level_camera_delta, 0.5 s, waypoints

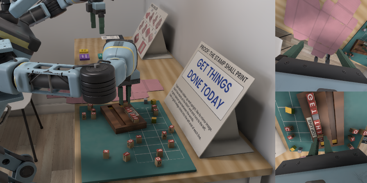R -47 550 1124, 1 100 0, -92 1 -39, 17. L -182 347 1466, 0 100 0, 42 0 -91, 110. Base. Camera 620, 0 41 91, 100 -1 0

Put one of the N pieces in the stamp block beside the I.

R502519497501501499514 L500500500
